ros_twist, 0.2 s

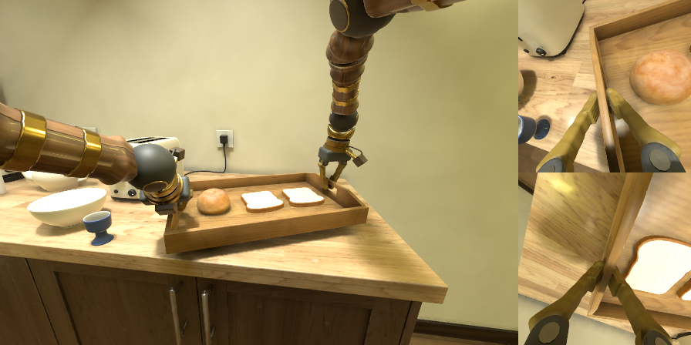R 494 -596 71, 16 -6 -99, 39 92 0, 2. L 638 -169 67, 70 -30 -65, -40 -92 1, 6. Camera 165 -58 279, 76 -59 -28, -61 -79 1

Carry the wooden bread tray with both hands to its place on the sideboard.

right_twist: {linear: {x: 0.023, y: -0.019, z: -0.008}, angular: {x: 0.00, y: 0.00, z: 0.00}}
right_gripper: {position: 0.000}
left_twist: {linear: {x: 0.026, y: -0.014, z: -0.007}, angular: {x: 0.00, y: 0.00, z: 0.00}}
left_gripper: {position: 0.000}
